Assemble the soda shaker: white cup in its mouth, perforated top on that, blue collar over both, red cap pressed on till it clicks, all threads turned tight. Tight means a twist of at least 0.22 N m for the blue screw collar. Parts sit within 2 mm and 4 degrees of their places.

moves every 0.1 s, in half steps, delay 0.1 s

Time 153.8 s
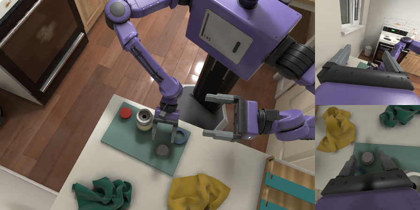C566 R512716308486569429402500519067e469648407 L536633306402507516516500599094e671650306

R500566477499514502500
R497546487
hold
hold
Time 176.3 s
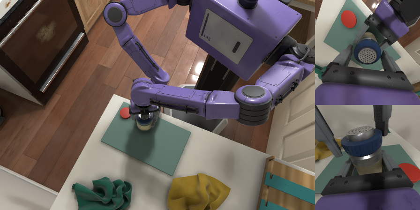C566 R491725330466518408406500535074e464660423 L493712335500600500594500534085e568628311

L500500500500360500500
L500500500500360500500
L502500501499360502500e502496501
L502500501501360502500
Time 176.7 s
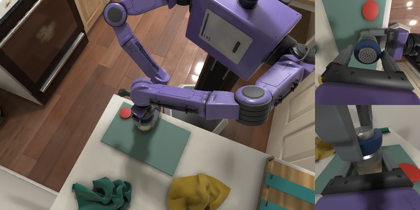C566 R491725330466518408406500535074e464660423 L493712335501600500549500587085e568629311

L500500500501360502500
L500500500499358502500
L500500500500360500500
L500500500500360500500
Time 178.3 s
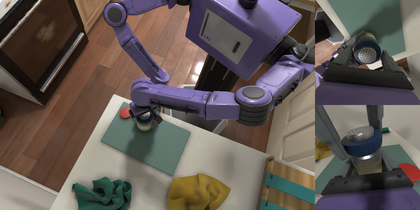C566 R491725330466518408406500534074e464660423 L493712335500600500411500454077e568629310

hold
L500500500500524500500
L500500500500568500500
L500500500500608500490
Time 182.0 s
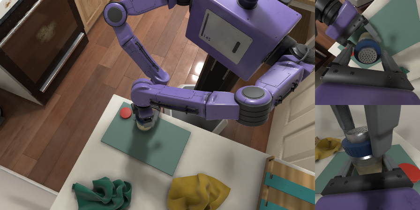C566 R491725330466518408406500535074e464660423 L493712335500600500529500404085e568629311

L502498501500410500500
L502500501500378500500e499496502
L502500501499364502500
L500500500499362502500
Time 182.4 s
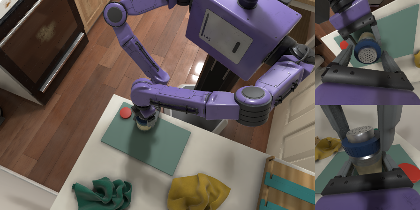C566 R491725330466518408406500535074e464660423 L493712335500600500564500423085e568629311

L500500500499360502500
L500500500501360502500
L500500500501360502500
L500498500502360501500
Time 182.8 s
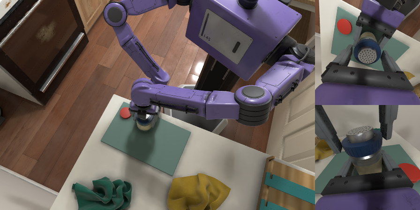C566 R491725330466518408406500535074e464660423 L493712335500600500600500493085e568629311

L500500500502360501500e499494504
L500500500500360500500
L500500500499360502500
L500498500499360502500
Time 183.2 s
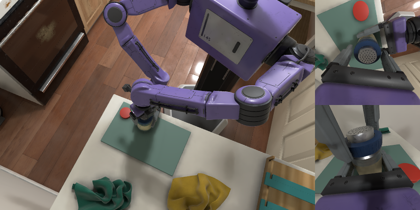C566 R491725330466518408406500535074e464660423 L493713335500600500573500568085e568628311

L500500500499360502500
L502500501502360501500
L500500500502360501500
L500498500500360500500
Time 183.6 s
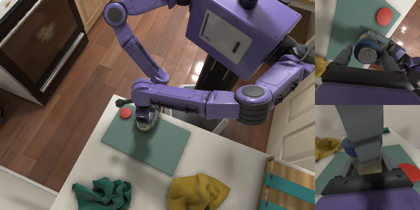C566 R491725330466518408406500535074e464660423 L493712335500600500501500600085e568628311

L500500500499360502500
L500500500499360502500
L502500501499360502500
L500500500500360500500
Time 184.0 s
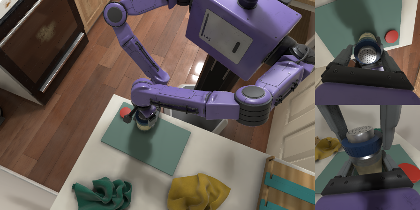C566 R491725330466518408406500535074e464660423 L493712335500600500428500570085e568629310

L500500500502360501500
L500500500502360501500
L502500501502360501500e500498500
L502500501500360500500
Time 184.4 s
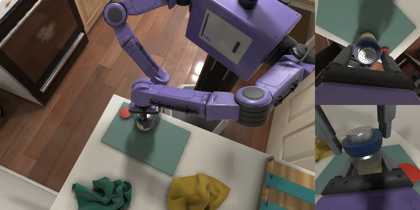C566 R491725330466518408406500534074e464660423 L493712335500600500400500496085e568629310

L499500502500360500500
L500500500500360500500
L500500500499366502500
L502500501499404502500
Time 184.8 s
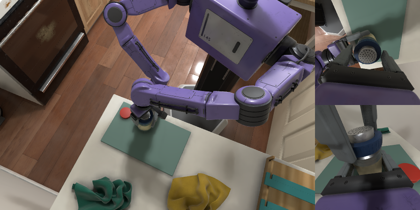C566 R491725330466518408406500534074e464660423 L493712335500600500442500418085e568629310

hold
L500498500
L500498500500496500481
hold
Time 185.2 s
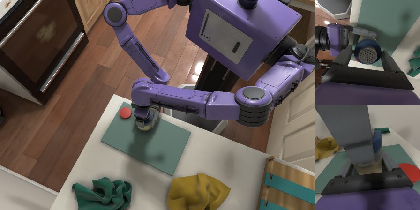C566 R491725330466518408406500534074e464660423 L493712335500600500471499404085e568629310

L500500500
hold
L500500500500508500492
L500500500501544498500
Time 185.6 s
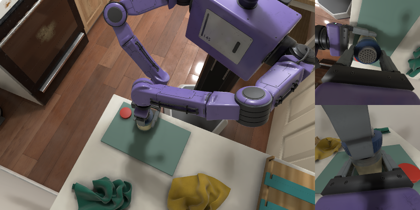C566 R491725330466518408406500534074e464660423 L493712335500600500472499404073e568629310

L500500500501584498500
L500500500501616498500
L500500500501628498500
L500500500501632498500
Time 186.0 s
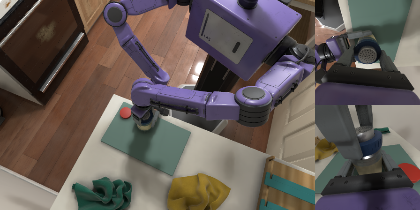C566 R491725330466518408406500534074e464660423 L493712335500600500431500427072e568629310

L502500501501632498500
L502500501499632498500
L502500501499632498500
L502500501499632498500
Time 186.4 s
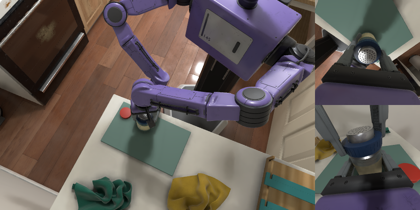C566 R491725330466518408406500535074e464660423 L493712335499600500400499495072e568629310

L502500501499632498500e496494505
L502500501499632498500
L502500501499632498500
L502500501497632497500
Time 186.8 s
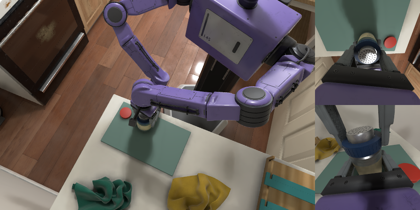C566 R491725330466518408406500534074e464660423 L493713335499600501425499566072e568629310

L502500501497634497500
L501500498496634499500
L501500498498630499500
L501500498498612499500
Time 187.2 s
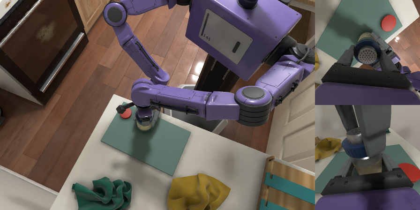C566 R491725330466518408406500534074e464660424 L493713335500600501492499600072e568629310

L501500498498594499500
L501500498496580499500
L502500501498574499500
L502500501498554499500
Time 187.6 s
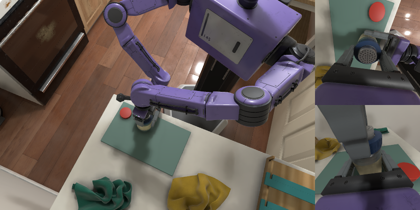C566 R491725331464518408407500536072e464660423 L493713334500600500548500588073e568629311

hold
hold
R504500493500494500500 L500500506502508501500
hold
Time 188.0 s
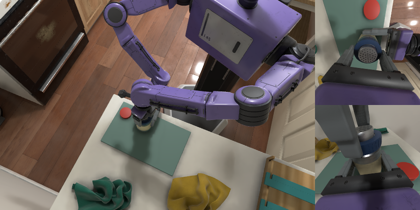C566 R490725331464518408407500537071e464660424 L493713334500600499558500582073e568629311

hold
R504500493500494500522 L500500506502506501517
hold
hold
hold
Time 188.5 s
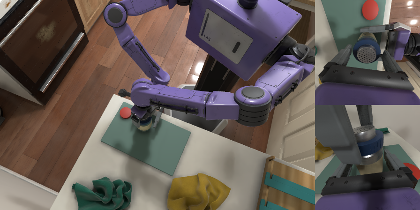C566 R491725330465518408406500535093e464660423 L493713335500600500559500580090e568629311

hold
hold
R508494523505502497500 L502476501503498505500
R515488550512504495500e489488534 L506452502506498510500
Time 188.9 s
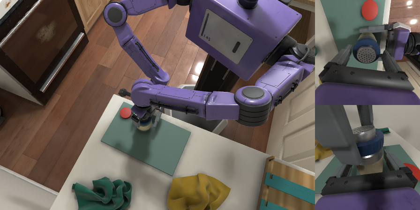C566 R491725330466518408406500534093e464660423 L493713335500600500560500580090e568629310

R521480582522508489500 L514426502511496520500
R518476602531512486474 L528414505517494528500
R502474608536514483500 L547420502522492535500
R481476599538514483500 L564432501525490538500e633482424
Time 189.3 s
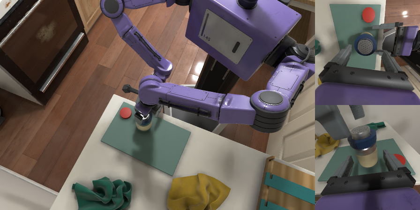C566 R494722344463531412408501539073e461656431 L495701335488599507558501582090e576624305

R451486567536514483500 L579452499525490538500
R425500533536514483500 L587466499525492538500
R405518497538514481500 L594482499525492538500
R400534473538516481500 L594492497525492538500
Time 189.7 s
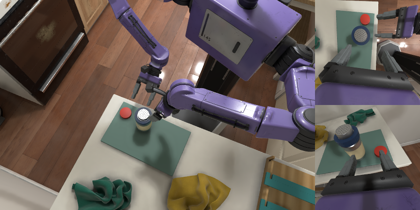C566 R485721354461552424411501546067e459646446 L508693335466592518553503585090e598623292

R414544460536514481500 L596502497527492536500
R432550461529514483500 L594506499525492536500
R458544472520508489500 L587508499522492533500
R476534483512506495500 L576506502517494528500
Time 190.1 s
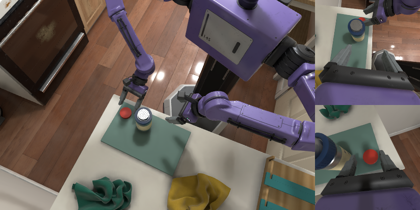C566 R471729348462571440416500554067e459640440 L526693334444577529547501588090e633634287

R489520493 L558504501512496518500
L539504502
L521504499503500503500
hold
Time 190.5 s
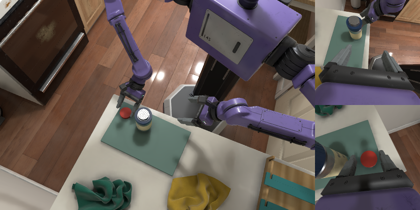C566 R469731347462572442416500555067e460640438 L534693334437571532546500589090e646639290

hold
hold
hold
R497512497
R494522492
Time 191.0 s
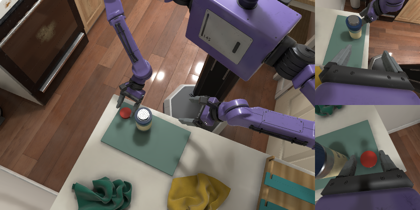C566 R469732347462572442416500555067e460641438 L534694334437571532546500589090e647640291

R494528492
R495524495
R499516498
hold
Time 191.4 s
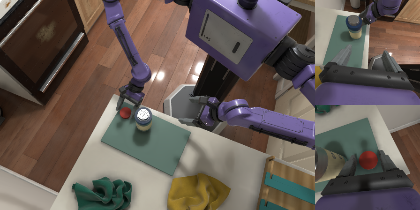C566 R468736346462572442416500555067e460643435 L534694333437571532546500589090e647640291

hold
R500500500500500500478
hold
hold
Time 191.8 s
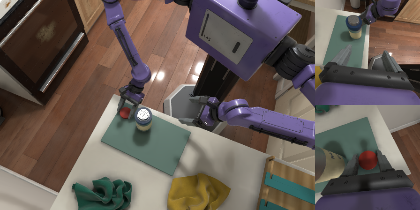C566 R468736345462572442416500555055e460643435 L534694334437571532546500589090e647640291

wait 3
R500486500500498500500
R502470501500494500500
R504442501500488500500
R508418500500480500500
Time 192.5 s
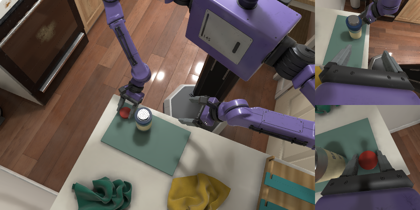C566 R468734345463572442416500554055e460642436 L534694334437571533546500589090e647640291

R516398502500474500500
R524388504501468498500
R537388508501466498500
R547392509500466500500
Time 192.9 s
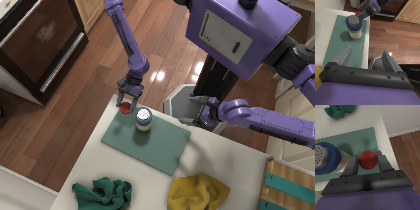C566 R470719346471572438409500542055e460633445 L534694334437571533546500589090e647640291

R550410507500472500500
R547428502500478500500
R536452497500486500500
R522468494500492500500
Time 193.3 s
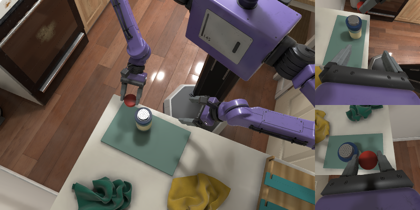C566 R478703347482572433404500526055e463623453 L534694334437571533546500589090e647640291

hold
hold
R500498500
hold
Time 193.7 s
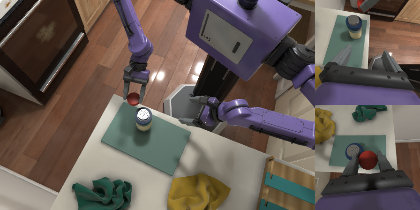C566 R481699346484572433403500523055e464621453 L534694334437571532546500589090e647640291

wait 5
R512498487
R522498471
R536500450
R544504437
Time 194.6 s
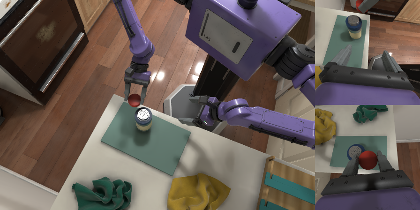C566 R483699344484572433403500523055e464620451 L534694334437571532546500589090e647640291

R546508436
R540510445
R529512462
R516514479
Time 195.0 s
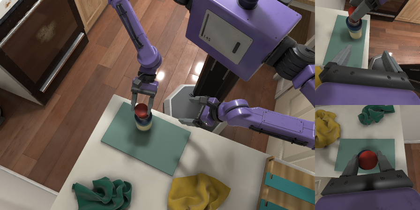C566 R490701333484573433403500523055e464619436 L534694333437571532546500589090e647640291

R508518492
R502520499
R500524500
R498524499
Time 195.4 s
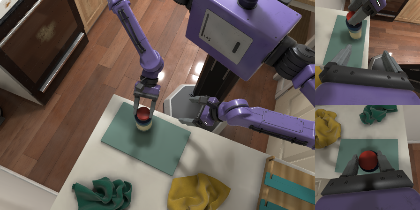C566 R491703332484572433403500523055e464621432 L534694334437571532546500589090e647640291

R500524500
R500522500
R499522502 L500500500
hold
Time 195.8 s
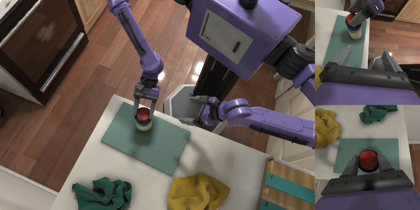C566 R491705332483571432403499523055e464623431 L534694334437571532546500589090e647640291

R500512500
R502500501
R502492501
R502484501
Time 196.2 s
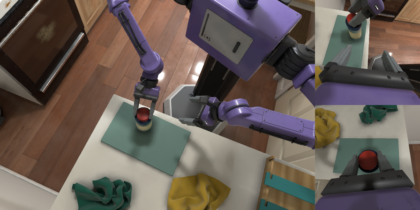C566 R491706332484572432403499523055e464623431 L534694334437571532546500589090e647640291

hold
R502484501
hold
hold
